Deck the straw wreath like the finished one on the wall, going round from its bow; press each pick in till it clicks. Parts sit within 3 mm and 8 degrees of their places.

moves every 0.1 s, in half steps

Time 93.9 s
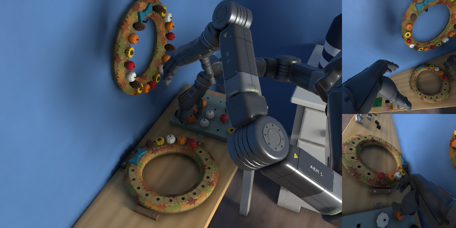C541 R505761545500600500412500452037t515521624i524573626m506572625r490540566l478539560e599730573 L503665476500600500597500476096t515512623i521394624m504394625r487393622l472396602e534651399

R503500608501516499500
R503498608501516499500
R505498608501516501500
R504500606501516501500e508484506
R505504598500516500500
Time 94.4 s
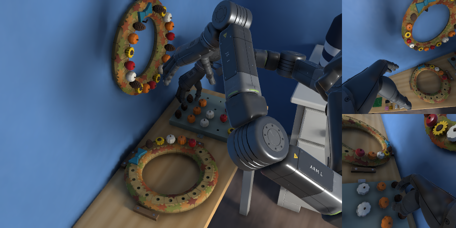C541 R506762574500600500406500465036t515521624i524573626m506572625r490540566l478539560e603727576 L503665476500600500597500476096t515512623i521394624m504394625r487393622l472396602e534651399

R504508585500514500500
R504514558503508500500
R503514530503504500500
R501510510
R501504501
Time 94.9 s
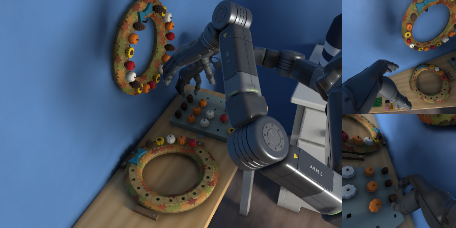C541 R506766588500600500404500472036t515521624i524573626m506572625r490540566l478539560e602726575 L503665476500600500597500476096t515512623i521394624m504394625r487393622l472396602e534651399

hold
hold
R502498496
R502502496
R502508496
R501518499
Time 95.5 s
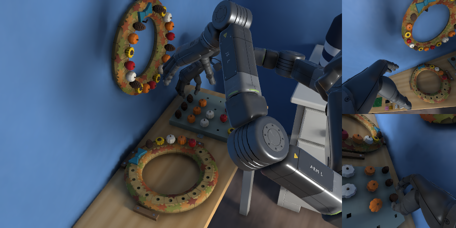C541 R506767588500600500404500472036t515521624i524573626m506572625r490540566l478539560e602727575 L503665476500600500597500476096t515512623i521394624m504394625r487393622l472396602e534651399

R501524499t500503500i500496500m500497500
R503522497t500505500i500494500m500495500
R502512496i500493500
R500504497t499504500i500493500m500495500
Rt499504500i500493500m500495500
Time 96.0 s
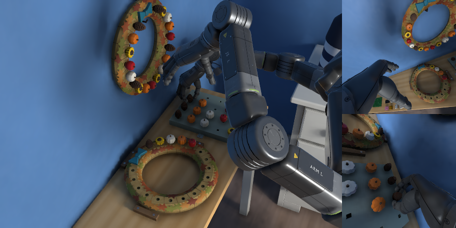C541 R506772588500600500404500472027t516525624i524566626m506568625r490540566l478539560e602729575 L503665476500600500597500476096t515512623i521394624m504394625r487393622l472396602e534651399

Rt500504500i500493499m500495500
R503496497t500501500i500497499m500499500
R501486499t501512497i499494498m500496498r500500499l501500499
R503470497t503523493i498490497m500492496r500500497l501500497
R500450492t504530489i498486495m499488494
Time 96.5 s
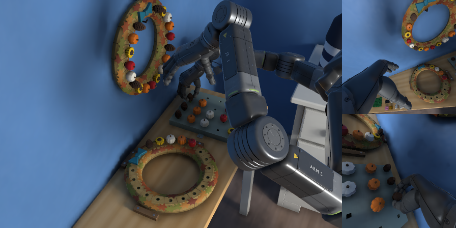C541 R506771588500600500404500472022t515526625i524562626m506564625r490540565l479539559e602728575 L503665476500600500597500476096t515512623i521394624m504394625r487393622l472396602e534651399

R501440480i498485495r500500497
R504444453t503528490i497483494m499487495r500500497l501501497
R507452424
R508466404r500500497
R509478396i497484494r500500497l500500498
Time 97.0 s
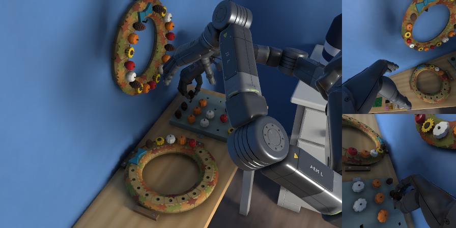C541 R507757573500600501404500472020t515528624i524562626m505564625r491540560l479540555e605725577 L503665476500600500597500476096t515512623i521394624m504394625r487393622l472396602e534651399

R507486391e507498502
R508490389r499501498l500500498
R508490389
R508492389
R508490389r500501499l500501499
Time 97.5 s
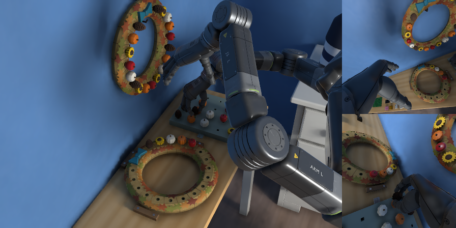C541 R509755545500600501404500472020t515528624i524562626m505564625r490541558l479540552e604726576 L503665476500600500597500476096t515512623i521394624m504394625r487393622l472396602e534651399

R507490391
R507494391
R507502394r500501499l500501499
R507514405
R504526424
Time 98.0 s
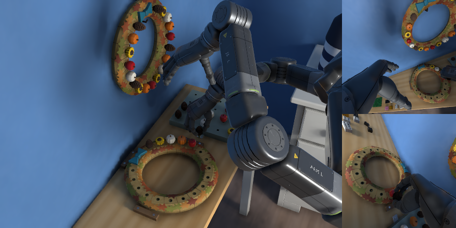C541 R511756517500600500404500472020t515528624i524562626m505564625r490542556l478541551e593731570 L503665476500600500597500476096t515512623i521394624m504394625r487393622l472396602e534651399

R504530453
R503526479
R502514493
R501504499
hold
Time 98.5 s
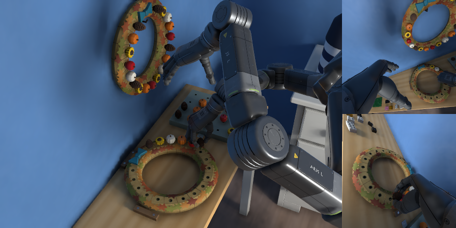C541 R512761511500600500404500472020t515528624i524562626m505564625r490542556l478542551e592735568 L503665476500600500597500476096t515512623i521394624m504394625r487393622l472396602e534651399

hold
hold
R503502497
R504506496
R504508496
R502510496
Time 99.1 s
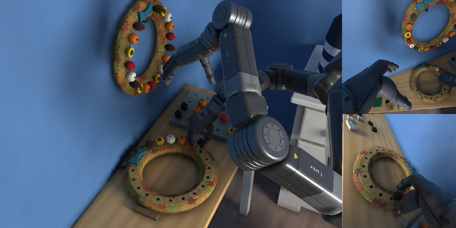C541 R512763511500600500404500472020t515528624i524562626m505564625r490542556l478542551e592735568 L503665476500600500597500476096t515512623i521394624m504394625r487393622l472396602e534651399

R500510497
R501510499
R501508499
R501510499
R500510497
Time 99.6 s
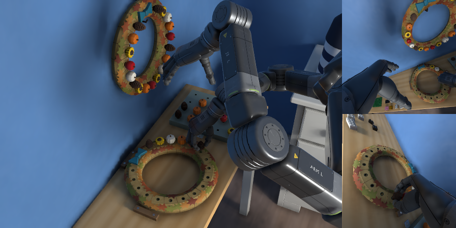C541 R512766511500600500404500472020t515528624i524562626m505564625r490542556l478542551e593737568 L503665476500600500597500476096t515512623i521394624m504394625r487393622l472396602e534651399

R501510499
R503510497e503498503
R501510499
R500508497
R503510497
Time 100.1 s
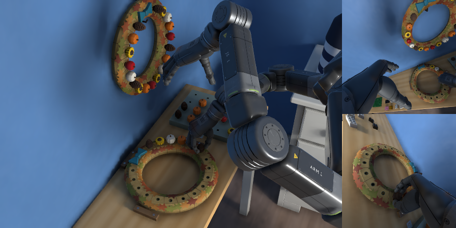C541 R512769511500600500404500472020t514528624i524562626m505564625r490542556l478542551e594737568 L503665476500600500597500476096t515512623i521394624m504394625r487393622l472396602e534651399

R503514497
R503516497
R500498497500500500500
R501498499
hold
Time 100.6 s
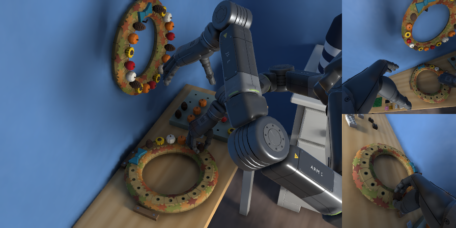C541 R512769511499600500404499472020t514528624i524562626m505563625r490542556l478542551e594737568 L503665476500600500597500476096t515512623i521394624m504394625r487393622l472396602e534652399

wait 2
Rt505529489i497484494r499501500
Rt504528490m500488495
R503500497t502514497i499492498m500494498r500501500
Rt499500500i501500500m500500501r501499500
Rt500499500i500501500m500501500
R503500497500500497500t500499500i500502500m500502500
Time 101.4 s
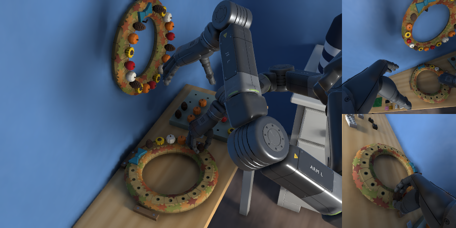C541 R512769511499600500404499472023t514526625i525563626m505565626r491542556l478542551e594737568 L503665476500600500597500476096t515512623i521394624m504394625r487393622l472396602e534651399

Rt500498499i499502499m500502499
R503498497500500500500t500497500i500503500m500503500
hold
Rt500499500m500502500
R500490497t501496500i500507500m500505500r499500503l500499503
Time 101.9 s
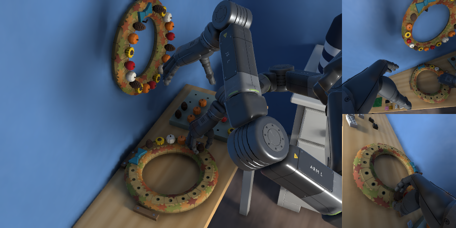C541 R512769511500600500404500472029t514524624i524567626m505569625r491542556l478542551e594737568 L503665476500600500597500476096t515512623i521394624m504394625r487393622l472396602e534651399

R500478497t501497500r499499503
R501466504m501503500r500499507l501498506
R502460517t500501500i499500500m501500500
R502468544500502500500t500497500i499503500m501503500l500500503
R503482572500504500500r500500502l500500502
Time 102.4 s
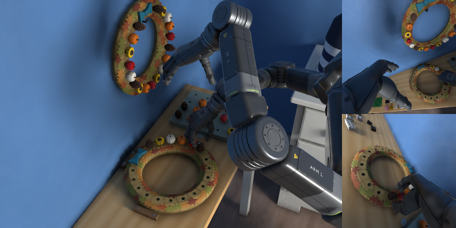C541 R512762515500600500404500473037t515521624i524573626m506573625r490541563l479539557e595734570 L503665476500600500597500476096t515512623i521394624m504394625r487393622l472396602e535651399

R502492595500504500500r500500502l500500502
R504498604500504500500
R504502606500506500500r500500502
R503502608500506500500
R503502608500504500500
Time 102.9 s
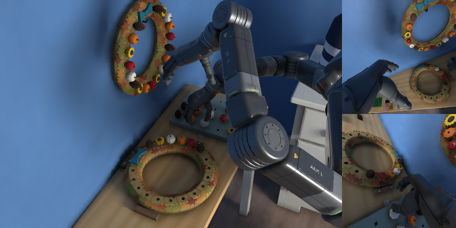C541 R512762543500600499403500477043t515518624i523576626m506576625r490541566l478539559e608728576 L503665476500600500597500476096t515512623i521394624m504394625r487393622l472396602e534652399

R503500608500504500500
R503504599503506500500
R504510588
R502514560500502500500e508492503
R501518531500502500500
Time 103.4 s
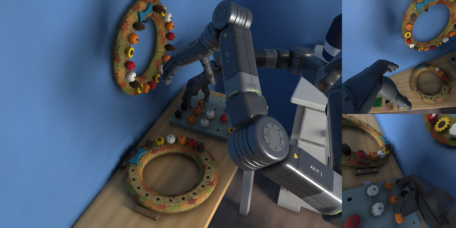C541 R513765567500600499402500480043t515518624i523576626m506576625r490541566l478539559e613725578 L503665476500600500597500476096t515512623i521394624m504394625r487393622l472396602e534652399

R501514510
hold
hold
R502498496
R502504496
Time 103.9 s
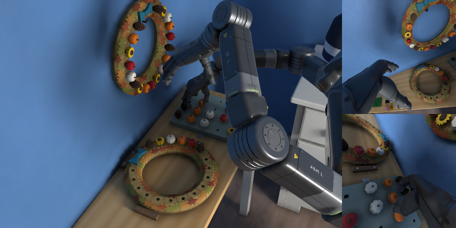C541 R512767569500600500402500481043t515518624i523576626m506576625r490541566l478539559e613725578 L503665476500600500597500476096t515512623i521394624m504394625r487393622l472396602e534652399

R500510497
R500518497
R500524497t500503500i500496500m500497500
R501522499t500505500i500494500m500495500
R501514499i500494500m500495500
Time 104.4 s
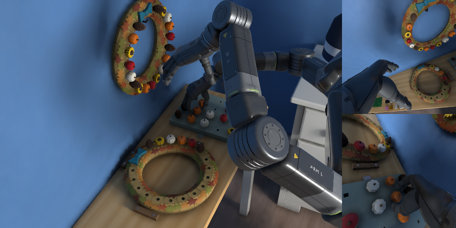C541 R512772569500600500402500481040t515519624i523574626m506574625r490541566l478539559e613727578 L503665476500600500597500476096t515512623i521394624m504394625r487393622l472396602e534652399

Rt500504500i500493500m500495500
Rt500504500i500493500m500495500
Rt500504500i500493500m500495500
Rt500499500i500498499m500495500
R500486497t500502500i500496499m500499500
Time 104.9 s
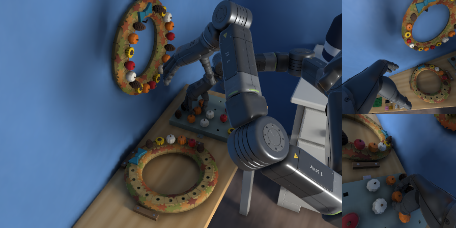C541 R512773569500600500402500481029t515522625i524566626m506567626r490541566l478539559e613727578 L503665476500600500597500476096t515512623i521394624m504394625r487393622l472396602e534652399

R502470496t501513497i499492498m500495498r500500498l500500499
R502450493t503524493i498488496m499492496r500500497l501500497
R504436486i498489497
R503438465t502522494i498488496m499491496r500500497
R505450439r499500497l500500498
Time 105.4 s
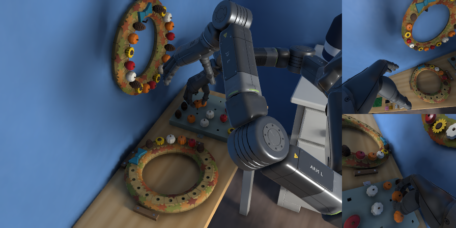C541 R513761566500600500402500481026t515525624i524565626m506566625r491541563l479539556e612724578 L503665476500600500597500476096t515512623i521394624m504394625r487393622l472396602e534651399

R505466415i498487496l500500498
R506478398r500500497l500501498
R506484390t502524493i498486496m500490496l501501498
R506486390t502526492i498484495m500488496r500501497l500501498
R506486393t503529490i498483494m500487495l500501498
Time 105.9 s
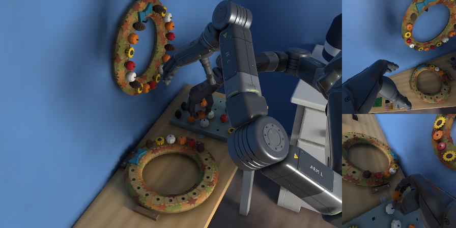C541 R514755540500600500402500481025t515525624i524565626m505566625r490541559l479541553e607726577 L503665476500600500597500476096t515512623i521394624m504394625r487393622l472396602e534652399

R506486393r500501498
R506486393r500501498l500501498e444512480
R506488393
R507492400
R506502408r499501499
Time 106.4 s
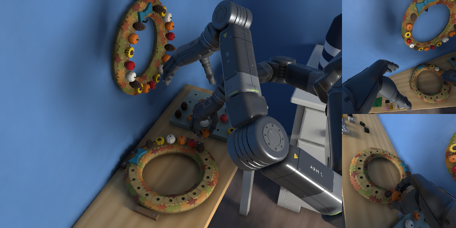C541 R516753513500600500402500481025t515525624i524564626m506565625r490542556l478542551e592730570 L503665476500600500597500476096t515512623i521394624m504394625r487393622l472396602e534652399

R505524431
R504540453t502526492i498485496m500489496
R503540476t502521495i498488497m500491497
R502530490t502521494
R501516499
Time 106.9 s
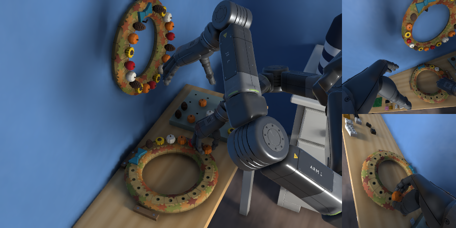C541 R517761502500600500402500481026t514525624i524565626m506566625r490543556l478542551e588736566 L503665476500600500597500476096t515512623i521394624m504394625r487393622l472396602e535651399

R501504499i498487496
hold
hold
R500500497
R500504497
R502508496
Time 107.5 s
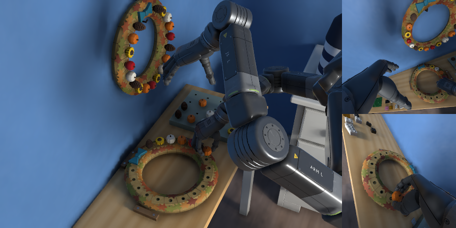C541 R517763502500600500402500481025t515525624i525565626m506566625r490543556l478542551e588737565 L503665476500600500597500476096t515512623i521394624m504394625r487393622l472396602e535651399

R502508496
R500508497
R501510499
R501510499
R501510499
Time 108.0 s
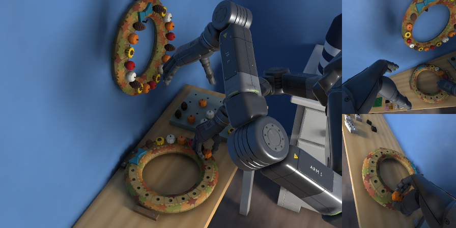C541 R517766502500600500402500481025t515525624i525565626m506566625r490543556l478542551e589738565 L503665476500600500597500476096t515512623i521394624m504394625r487393622l472396602e534652399

R501510499
R503510497
R501508499
R501508499
R501510499
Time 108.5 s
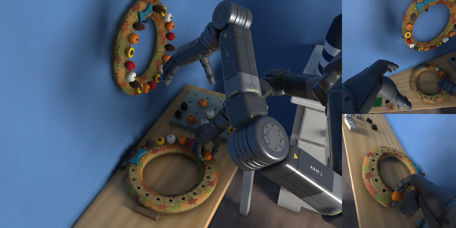C541 R517769502500600500402500481025t515525624i525565626m506566625r490543556l478542551e590739565 L503665476500600500597500476096t515512623i521394624m504394625r487393622l472396602e534652399

R500510497
R500510497t502522494i497486495m500490496
R501514499t503525493i497485495m500489496
R501518499t503528491i497484494m500488495
R501498499500500500500t504529490i497484494m500488495
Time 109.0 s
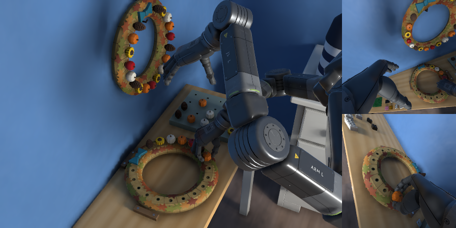C541 R517770502499600500402499481025t514524624i524564626m506565625r490543556l478542551e591740565 L503665476500600500597500476096t515512623i521394624m504394625r487393622l472396602e534652399

R501498499501500499500i498484495m500487495
hold
hold
hold
hold
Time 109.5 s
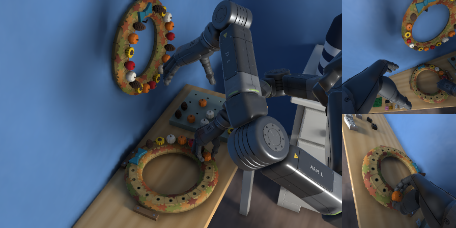C541 R517770502500600500402500481025t515524624i525564626m507565625r490543556l478542551e590740565 L503665476500600500597500476096t515512623i521394624m504394625r487393622l472396602e534652399

Rt502523493i497487496m499489496
R503500497t501509498i499495499m500496499
Rt500499500i500501500m500501500
Rt500499500i500501500
Rt500498500i500502500m500502500
Rt500498500i500502500m500502500
Rt500495500i500506500m500505500r500500501l500500501
Rt500497500i499508499m500506500r500500503l500498504
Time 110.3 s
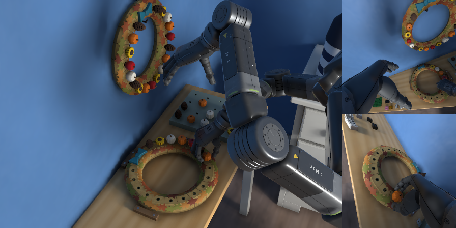C541 R517770502500600500402500481033t515521624i525568626m507569625r490543556l478542551e590740565 L503665476500600500597500476096t515512623i521394624m504394625r487393622l472396602e534652399

Rt500499500i499505499m500504500r500499504l500499503
Rr500498507l501498505
R500496497t500499500i499502500m500502500r500499504l501500503
R500486497r500501503l500500503
R501474499r500500502l500500502
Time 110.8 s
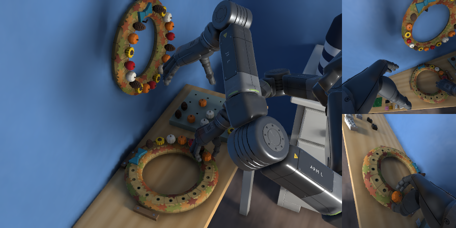C541 R517769502500600500402500481041t514519624i524575625m507575625r490542563l478540557e590740565 L503665476500600500597500476096t515512623i521394624m504394625r487393622l472396602e535652399

R503462503r500500502
R504454513l501500501
R507460534r500500501l501500501
R511472560r500499501
R515488583
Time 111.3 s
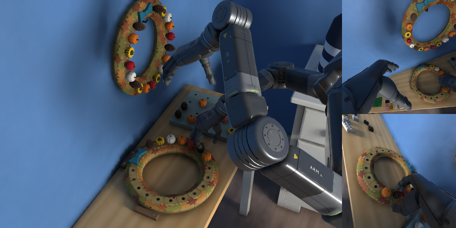C541 R518760511500600500402500481042t514518624i523575625m507575626r490541565l479540559e593734569 L503665476500600500597500476096t515512623i521394624m504394625r487393622l472396602e534651399

R516498596r500499501l500499501
R517504600
R516504599
R517504597
R517502597
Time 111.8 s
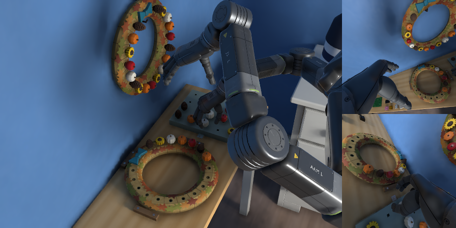C541 R522761538500600500402500481042t514518624i523575625m507575626r490540566l478539559e613726578 L503665476500600500597500476096t515512623i521394624m504394625r487393622l472396602e534652399

R516504599
R516506599
R515508586
R512512570
R508518541
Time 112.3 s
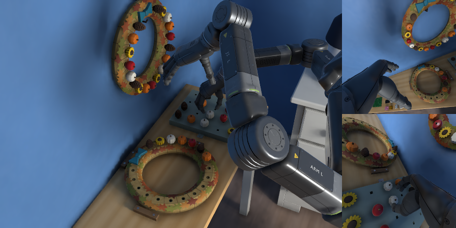C541 R525764561500600500402500481042t514518624i523575625m507575625r490540566l478539559e624719580 L503665476500600500597500476096t515512623i521394624m504394625r487393622l472396602e534652399

R505518517
R503512503
hold
hold
hold
R502502496
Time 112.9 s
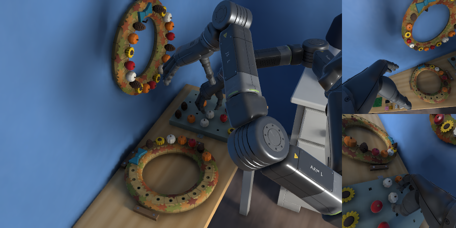C541 R525767562500600500402500481042t514518624i523575625m507575626r490540566l478539559e625719580 L503665476500600500597500476096t515512623i521394624m504394625r487393622l472396602e534652399

R502508496e497498500
R500518497e497498500
R499522499500500500500t501503500i500497500m500497500
R500522497t501505500i500495500m500495500
R503514497m500495500
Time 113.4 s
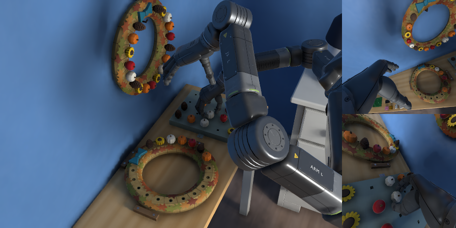C541 R525772562500600500402500481035t515521624i523572625m507572626r490540566l478539559e625720580 L503665476500600500597500476096t515512623i521394624m504394625r487393622l472396602e534651399

R503506497t500504500i500495500m500494500
Rt500504500i500495500m500494500
Ri500495500m500494500
R501494499t500499500i500495500m500499500
R501484499t500506498i500498499m499497498
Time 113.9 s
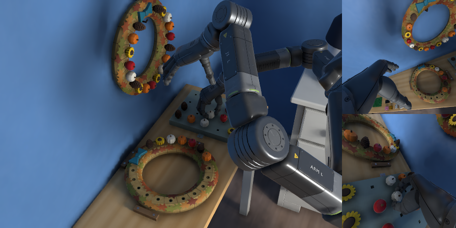C541 R525773562500600500402500481029t515523625i524567626m507567626r490540566l478539559e625720580 L503665476500600500597500476096t515512623i521394624m504394625r487393622l472396602e534651399

R500472497t501518496i499493498m499492497r500500498l501501498
R500456492t502527492i499490496m499488495r500500497
R501444483t502520495i499491498m500491497l501501497
R497442457i499490497m500489496r500500497
R492450432t501519495r500500497l500500498
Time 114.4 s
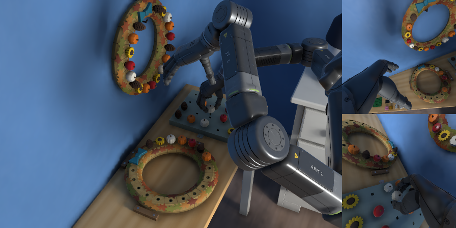C541 R525762558500600500402500481026t516525624i524566625m506567625r490540563l479540557e624718580 L503665476500600500597500476096t515512623i521394624m504394625r487393622l472396602e534651399

R489464410l500500498
R488474400t501521494r500500497l500500498
R490482396t501523493i498490497m499489496l500501498
R489484395t502525492i498488497m499487495r500501497l500501498
R489486392t502528490i498487496m499486494l500501498
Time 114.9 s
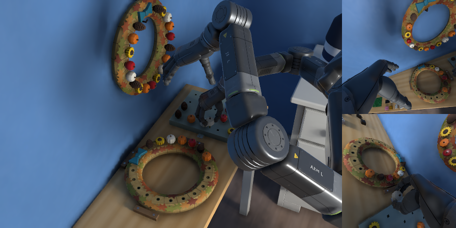C541 R522755530500600500402500481025t515526624i524566625m506566625r490540559l478541553e611725578 L503665476500600500597500476096t515512623i521394624m504394625r487393622l472396602e534651399

R489486392r500501498l500501498
R490486393t502527491r500501498l500501498e418522469
R489490395i498486496e416520463
R490496396e415522456
R490508399r500502499
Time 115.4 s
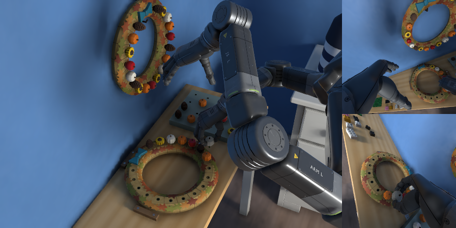C541 R519754502500600500402500481025t515526624i524566625m505566625r490541556l478542551e589732568 L503665476500600500597500476096t515512623i521394624m504394625r487393622l472396602e534652399

R492522416
R496534439
R499536466
R501528486
R500516497
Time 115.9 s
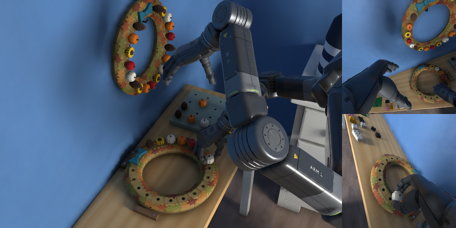C541 R518762491500600500402500481025t515526624i524566625m505566625r490543556l478542551e581738560 L503665476500600500597500476096t515512623i521394624m504394625r487393622l472396602e535651399

hold
hold
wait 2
R503498497
R503502497
R503506497
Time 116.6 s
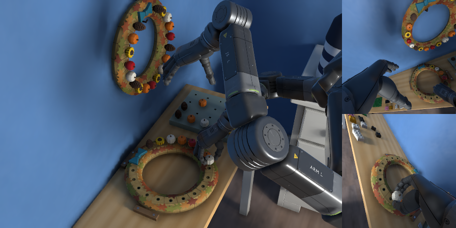C541 R518763491500600500402500481025t515526624i524566625m505566625r490543556l478542551e581739560 L503665476500600500597500476096t515512623i521394624m504394625r487393622l472396602e534652399

R503508497
R503508497
R501508499
R501510499
R501510499
